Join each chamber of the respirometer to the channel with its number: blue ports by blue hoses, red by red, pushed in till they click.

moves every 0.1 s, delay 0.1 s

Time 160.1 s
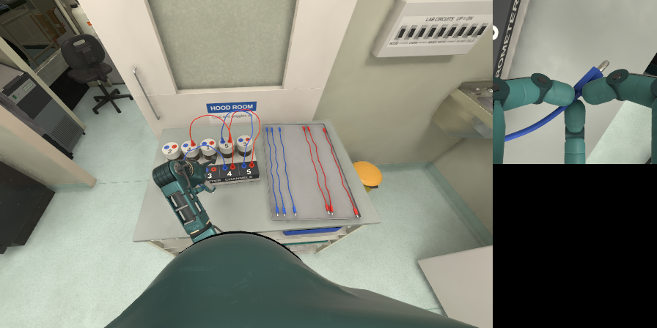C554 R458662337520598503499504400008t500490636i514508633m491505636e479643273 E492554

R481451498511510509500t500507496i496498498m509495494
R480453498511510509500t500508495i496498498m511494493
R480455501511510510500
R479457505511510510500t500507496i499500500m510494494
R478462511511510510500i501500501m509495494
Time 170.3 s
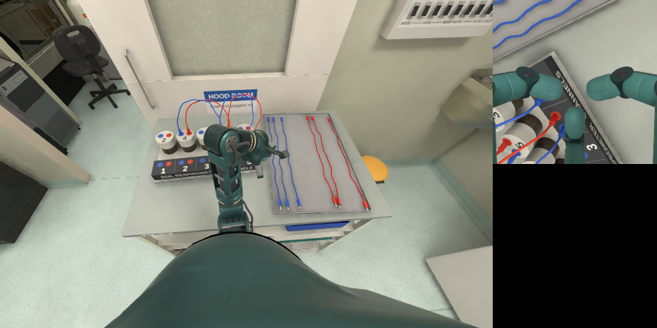C554 R515631343520597515421525444024t500480637i517510636m483510636e493637291 E492554

R546529496484504504500
R543533496483504505500
R540536496483504506500
R539538497484504507500
R537537497485504507500
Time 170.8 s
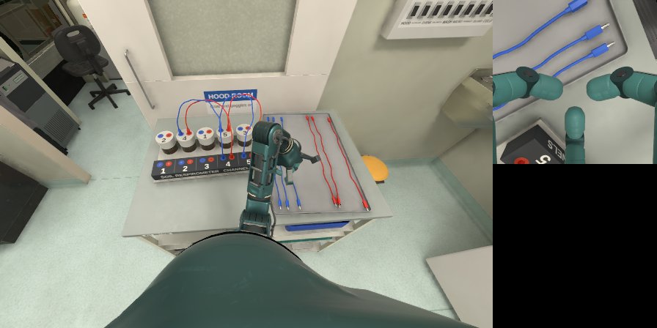C554 R539648339512598483416500446024t500480637i517510636m483510636e508636292 E492554

R530531498487503506500
R522523499491501504500
R512513499496500502500
hold
hold
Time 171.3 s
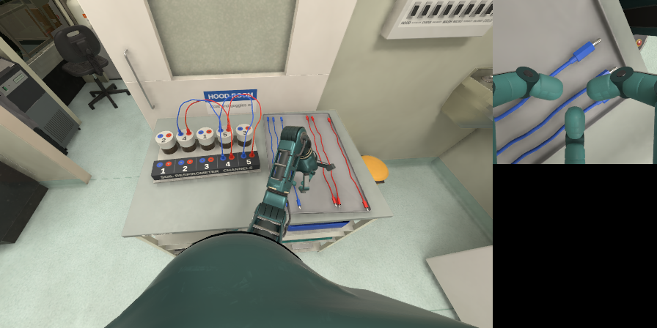C554 R553662337500593462415480451024t500480637i517510636m483510636e517632294 E492554

hold
hold
hold
R501510494
R502521488500500499500
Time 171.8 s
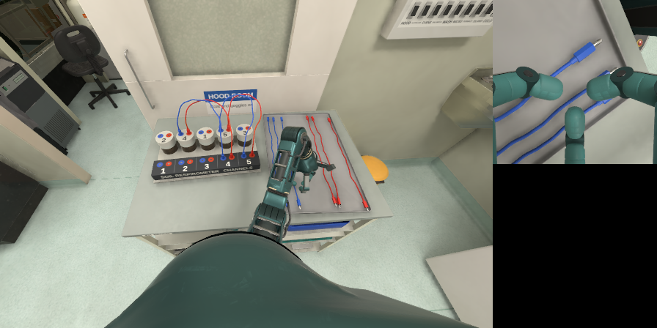C554 R553663337501593463415481451024t500480637i517510636m483510636e517633294 E492554

R503528485
R503528487
R502525491500499500500
R500519496
R500511499
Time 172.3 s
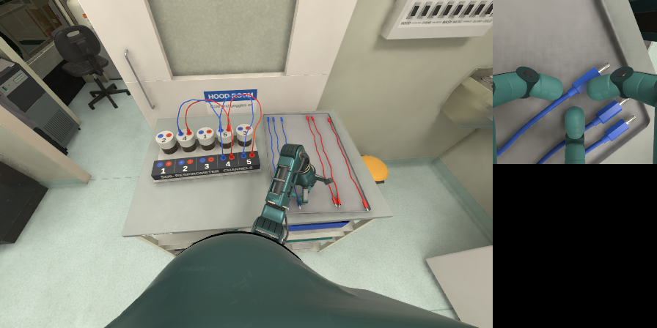C554 R554677331502593462415482450024t500480637i517510636m483510636e515639285 E492554

hold
Ri500500501
hold
Rt500503500i499499501m502499500
R500503500t500505500i497498501m504498500
R500505500
R500506500t500504500m504498500
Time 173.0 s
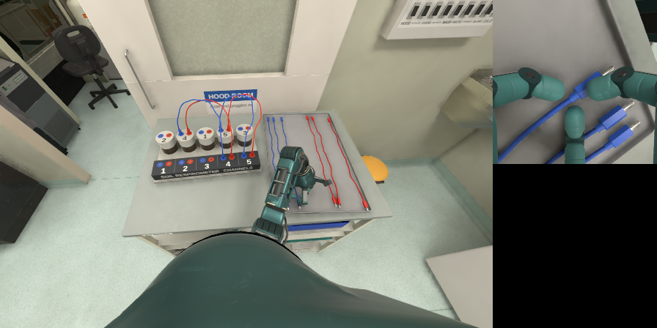C554 R555678331502593463415482450020t500483636i517510635m485509636e515639285 E492554

R500508501t500504500i497498501m504498500
Rt500504500m504498500
R500509502t500504500m504498500
Rt500504500m499500500
Rt500504500i497499502
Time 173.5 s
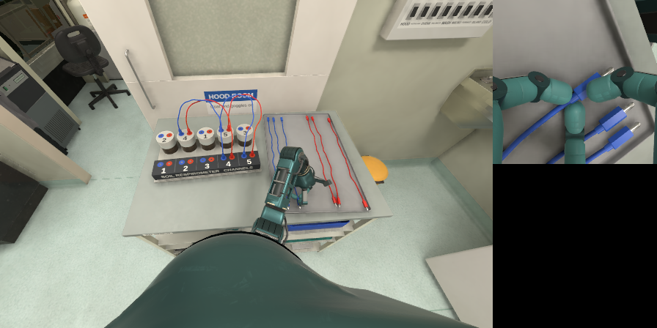C554 R555678332502593463415482450013t500489636i518510634m489506636e515639286 E492554

Rt500499500i501501502m500500501
Rt500502498i497499500m504497498
Rt500503497i495497499m506496497
R500508501t500504497
Rm506496497
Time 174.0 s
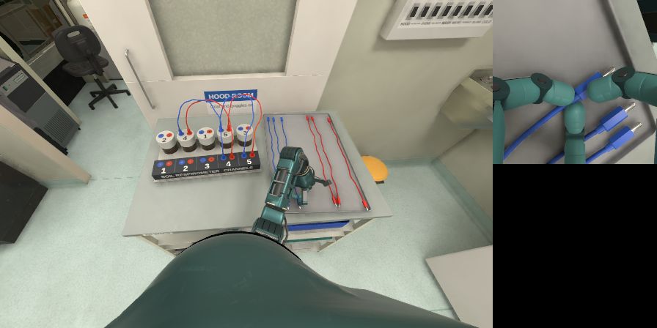C554 R555678332502593463415482450011t500490636i517510633m490506635e515639286 E492554

Rt500502499i499499502m504498499
R501503500
R501499500
R500494500
R500488500
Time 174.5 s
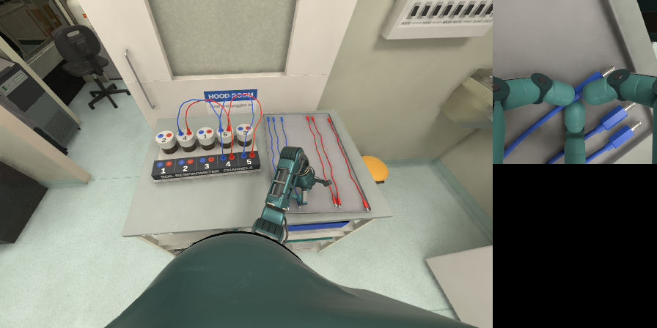C554 R555678331502593463415481450009t500490636i515508633m490506636e515639285 E492554

R500483500t500503498i499499500m504498497
R500481500
R500481500
R500482500
R500489500
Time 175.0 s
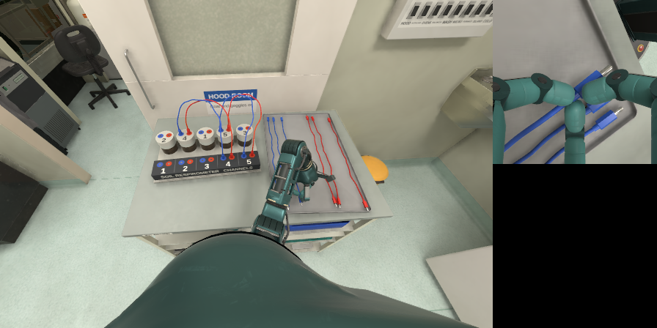C554 R555669331502593463415482450008t500490636i514508634m490506636e516638287 E492554

R500496500
hold
hold
R499487503502501497500
R499473506505502495500
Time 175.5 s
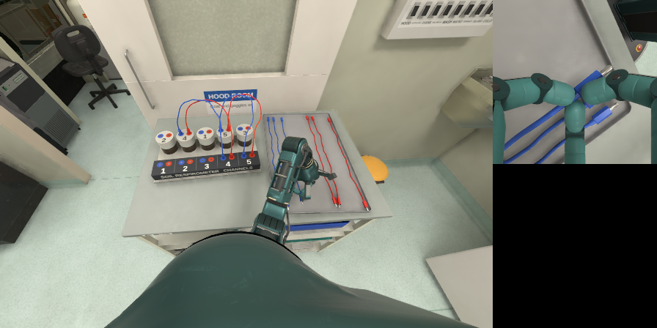C554 R554665331503593464415484451008t500490636i514508634m490506636e516637288 E492554

R498459508509503492500
R498451510511504490500
R498447511511505490500
R498446511511505490500
R498447511512504490500
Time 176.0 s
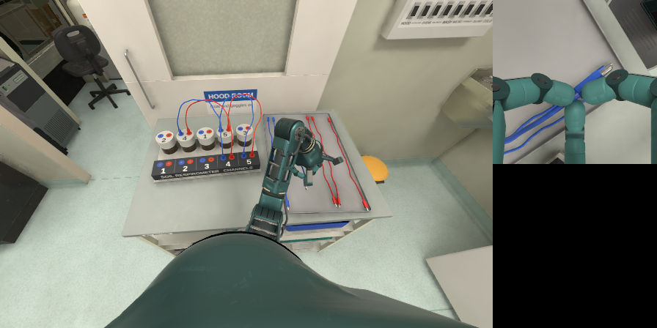C554 R554642337516597480411505456008t500490636i514508634m490506636e515633294 E492554

R497447512512504490500
R496447512512504491500
R494447512512504491500
R492448512512504492500
R490448513512504493500
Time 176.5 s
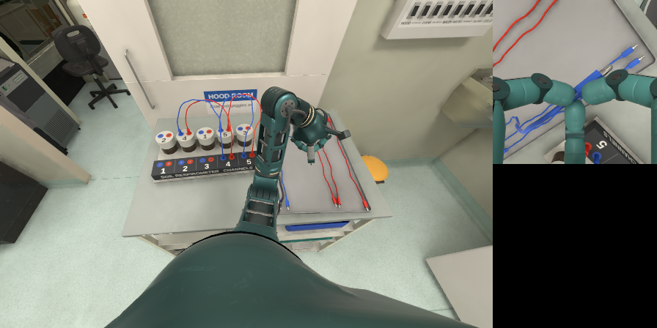C554 R552610345534594503411533468008t500490636i514508634m490506636e511621309 E492554

R488449513512503493500t500504498m505497497
R485450514512503493500
R483450513511502494500t500505497i498499499m506496496
R480451512511501494500
R474454507511502494500t500506496i496498498m508495494
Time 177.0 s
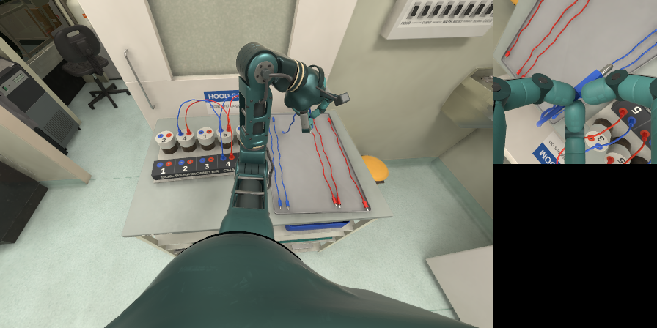C554 R545585351544588519414547480007t500491636i513508633m490506636e504608319 E492554

R468458501512502493500
R460468492512501494500t500507495i497498498m509495493
R454478484511501495500t500508495i497498499m510494493
R451486478509501496500i497498499m511494492
R450491476508500496500
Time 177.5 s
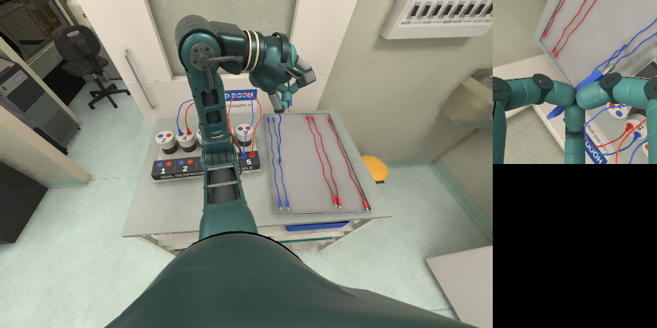C554 R525567349554577535420559494004t500491636i509505631m490506636e484599322 E492554

R450495475507499496500t500509494m511493491
R451497475507499497500
R451498475507499497500
R451498475507498497500
R450500475506497497500
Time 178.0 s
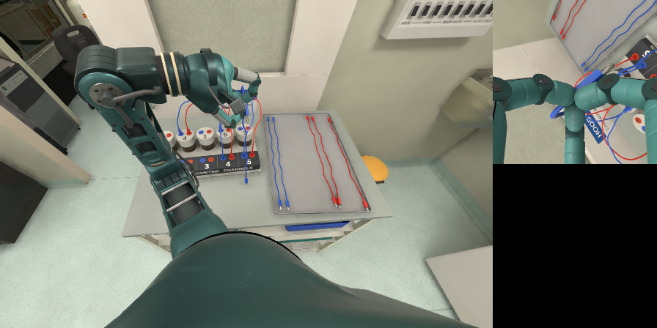C554 R498564336558567547424565501003t500491636i508505631m490506637e455602309 E492554

R450501476506497497500
R450502476507497497500
R450503477507497497500
R450504477507497497500
R450506478507496496500
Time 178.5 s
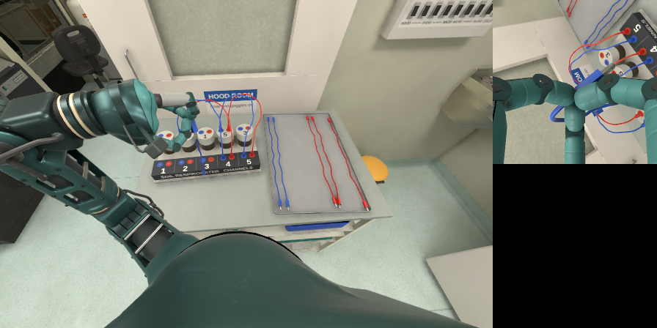C554 R468564322558555560428569506003t500491637i508505631m490506637e435609281 E492554

R451510479507495496500
R451515481507495496500
R453522484508495496500
R455528488508495497500
R460534494507495498500
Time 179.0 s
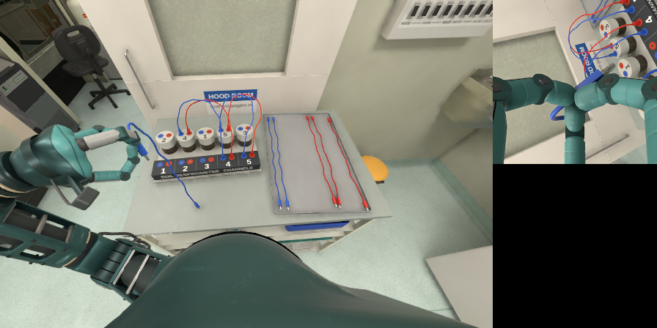C554 R444572313557542571433574510003t500491637i508505631m490506637e433616266 E492554

R468539502506495499500
R484543514504495501500
R497545525502496504500
R504545531501496506500
R504545531501496507500
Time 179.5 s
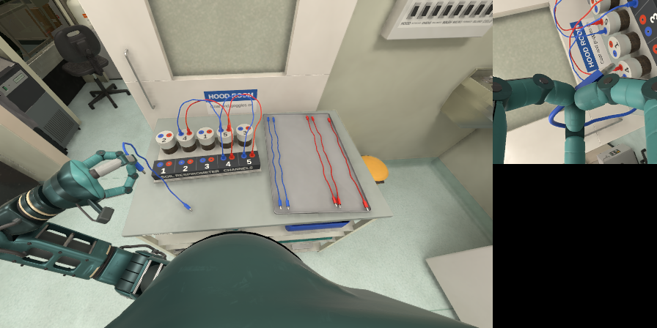C554 R433596321549536579430571511003t500491637i508505631m490506637e443628262 E492554

R503545531501495507500
R501544532501495506500
R498541535501496506500
R495538538501496507500
R493536540501496508500
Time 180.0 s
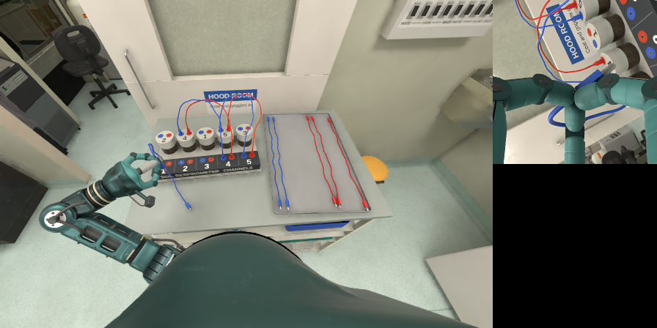C554 R433618338540539583423563508003t500491637i508505631m490505637e451633266 E492554

R491534541501496508500
R491533542501496508500
R493533542501495508500
R496536540501495508500
R498536537501496508500
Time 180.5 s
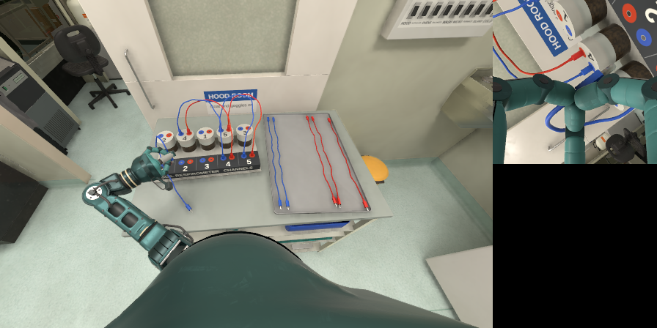C554 R429639362527542587413550503003t500491637i508505631m490505637e453630276 E492554

R500531529501496506500
R501523521500497505500
R501512511
R500503503500499501500
Rt500508495i500500501m510494493
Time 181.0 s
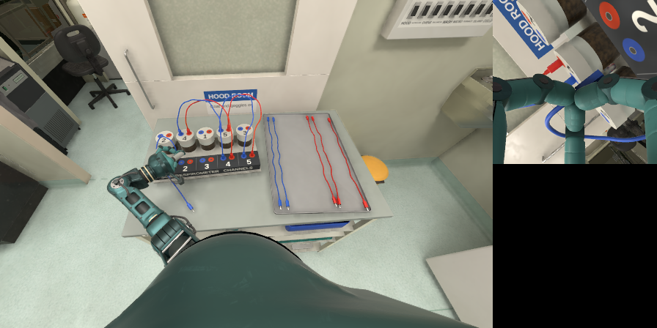C554 R430650372521543588410544500003t500491637i508505631m490505637e454628280 E492554

Rt500507496i501501501m509495494
hold
hold
R500504500t500506497i502501502m507496496
R500508499501499499500
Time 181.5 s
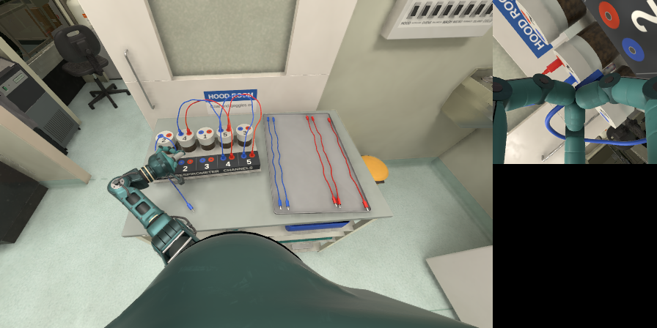C554 R430650372520543588410544500004t500491637i509505632m490505637e454629280 E492554

R500509499502499498500m507496495
R500509499
R499507500t500507495m508495494
R499506500i499499499m509495493
R500506500t500508494i498499499m510494492
